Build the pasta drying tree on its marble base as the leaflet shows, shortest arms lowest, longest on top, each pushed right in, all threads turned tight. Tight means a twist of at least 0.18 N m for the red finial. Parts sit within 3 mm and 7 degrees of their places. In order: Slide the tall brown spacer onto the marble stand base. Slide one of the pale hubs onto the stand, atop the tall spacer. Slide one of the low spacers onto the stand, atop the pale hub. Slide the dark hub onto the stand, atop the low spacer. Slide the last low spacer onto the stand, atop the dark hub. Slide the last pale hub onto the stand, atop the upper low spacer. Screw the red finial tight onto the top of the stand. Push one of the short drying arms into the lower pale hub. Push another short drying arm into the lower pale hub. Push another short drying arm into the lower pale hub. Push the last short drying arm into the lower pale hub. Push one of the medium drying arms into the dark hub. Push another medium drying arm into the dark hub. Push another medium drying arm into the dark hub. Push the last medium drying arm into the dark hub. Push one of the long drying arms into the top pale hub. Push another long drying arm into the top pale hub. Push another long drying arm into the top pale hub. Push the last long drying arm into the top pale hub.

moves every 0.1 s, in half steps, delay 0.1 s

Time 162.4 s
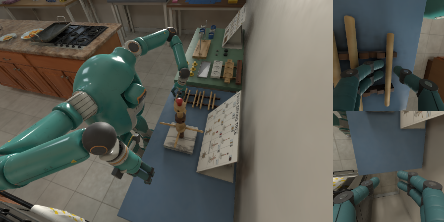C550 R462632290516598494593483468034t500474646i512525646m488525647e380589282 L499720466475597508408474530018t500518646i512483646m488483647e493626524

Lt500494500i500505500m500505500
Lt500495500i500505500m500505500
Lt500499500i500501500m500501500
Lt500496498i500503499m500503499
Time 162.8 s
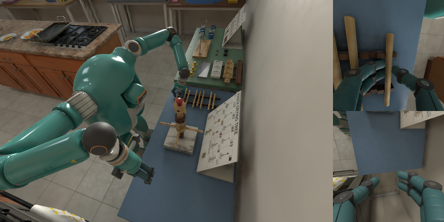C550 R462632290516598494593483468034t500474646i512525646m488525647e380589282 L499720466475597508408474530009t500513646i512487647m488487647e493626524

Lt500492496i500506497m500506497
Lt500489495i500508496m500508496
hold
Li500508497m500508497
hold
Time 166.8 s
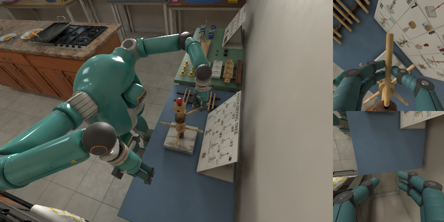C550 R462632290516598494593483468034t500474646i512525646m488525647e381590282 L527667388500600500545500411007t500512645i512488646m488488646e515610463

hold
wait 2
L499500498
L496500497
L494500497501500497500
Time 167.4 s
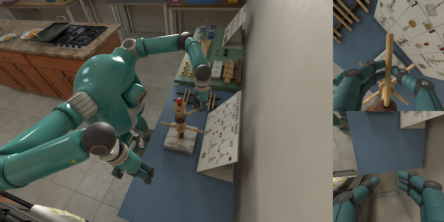C550 R462632290516598494593483468034t500474646i512525646m488525647e381590282 L527667388500600500545500411007t500512645i512488646m488488646e515610463

L494500497
L495500498500500500500
L496500497
L496500497
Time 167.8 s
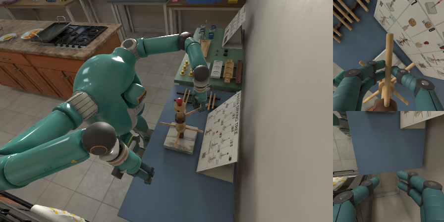C550 R462632290516598494593483468034t500474646i512525646m488525647e381590282 L526667387501600500545500411007t500512645i512488646m488488646e515610462

L494500497
L491500496
L490502494499500503500
L490502494
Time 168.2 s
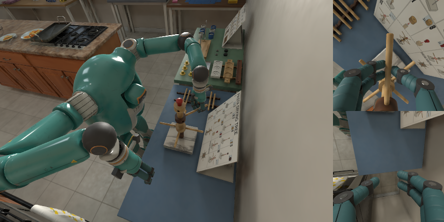C550 R462632290516598494593483468034t500474646i512525646m488525647e381590282 L524667386501600500545500411007t500512645i512488646m488488646e515610461

L491502496
L491500496e499492498
L493500495
L495500496
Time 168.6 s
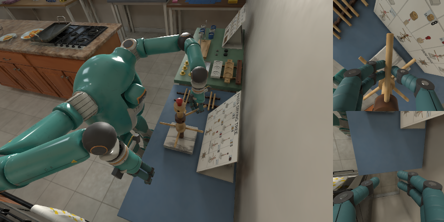C550 R462632290516599494593483468034t500474646i512525646m488525647e381590282 L523668385500600500545500411007t500512645i512488646m488488646e515609461

L500500500
hold
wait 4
Li500507498
Lt500495498i500503499m500504499
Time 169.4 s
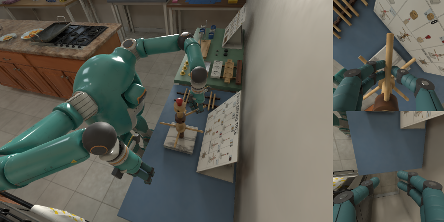C550 R462632290516598494593483468034t500474646i512525646m488525647e381590282 L522667385500600500545500411007t500512645i512488646m488488646e515609461

L500498500t500501500i500500499m500499500
Lt500502500i500499500m500498500
L500496500t500503500i500497500m500497500
L500488500t500503500i500497500m500497500
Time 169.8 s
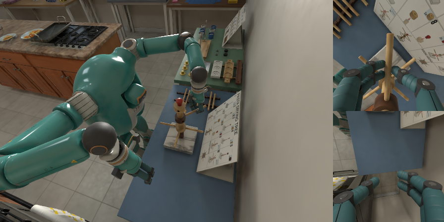C550 R462632290516598494593483468034t500474646i512525646m488525647e381590282 L522667385500600500545500411010t500514645i512487646m488487647e515609461

L500478500
L500466504498500501500t500502500
L502462517500496504500m500499500
L505480556500484513500t500501500i500499500
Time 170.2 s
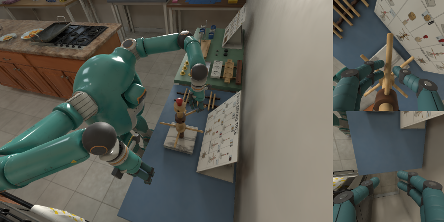C550 R462632290516598494593483468034t500474646i512525646m488525647e381590282 L522663385499600499545500411016t500517645i512484646m488484647e515607461

L505506593500470521500
L501528615503464523500
L496538618508462523500
L487546611515462519500
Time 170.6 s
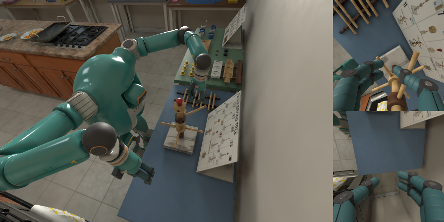C550 R462632290516599494593483468034t500474646i512525646m488525647e381590282 L523663403487599499560507420017t500518645i512483646m488483647e515608478

L479554604520464512500
L482566601521466505500
L490572596518470499500
L502576597513474500500
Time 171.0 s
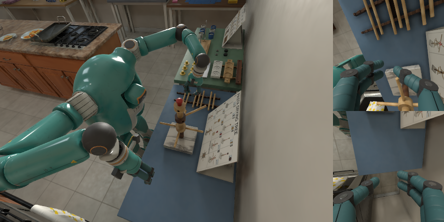C550 R462632290516598494593483468034t500474646i512525646m488525647e380590282 L519675426478597505578521442017t500518645i512483646m488483647e511612496

L511576596509478500500e471514561
L518574597507478501500
L522572595504480500500
L522574591503482501500
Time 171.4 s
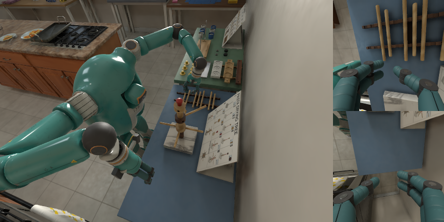C550 R462632290516598494593483468034t500474646i512525646m488525647e380590282 L521691447477597508588525459017t500518645i512483646m488483647e505616509

L518570579503484501500
L509558554503488501500
L501544527
L498524508
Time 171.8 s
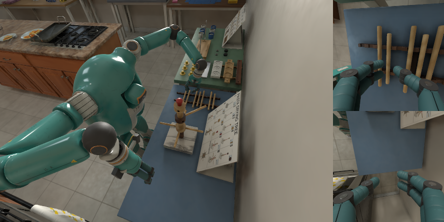C550 R462632290516598494593483468034t500474646i512525646m488525647e381590282 L525706464474596507591527470017t500518645i512483646m488483647e500620517

hold
hold
hold
L495518498t500498500i500501500m500502500
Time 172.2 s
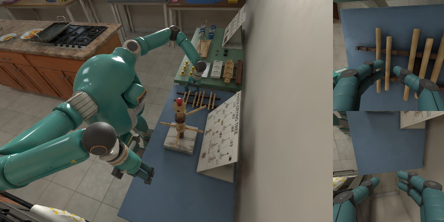C550 R462632290516598494593483468034t500474646i512525646m488525647e381590282 L524709465475596508592526470017t500518645i512483646m488483647e499621517

L487536498501500497500t500495498i500504499m500505498
L486542499t500498500i500501500m500502500
L486538499t500495498i500504499m500504499
L491530500t500502501i500500501m500498501
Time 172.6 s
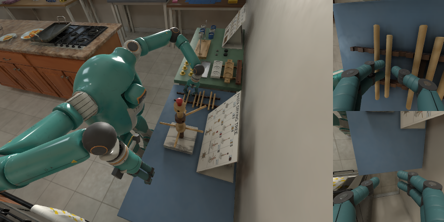C550 R462632290516599494593483468034t500474646i512525646m488525647e381590282 L522716465476597508592525470012t500515645i512485646m488486646e499624517

L494522501
L498512501
hold
hold
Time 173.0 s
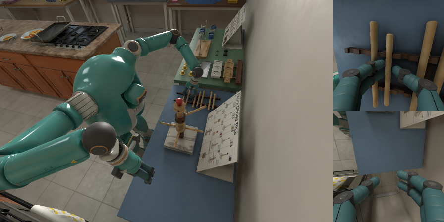C550 R462632290516598494593483468034t500474646i512525646m488525647e381590282 L521720465476597508592525470014t500516645i512485647m488485646e500627516

Li500499500
Lt500496500i500504500m500504500
Li500505500m500505500
Lt500495500i500505500m500505500
Lt500499500i500501500m500501500
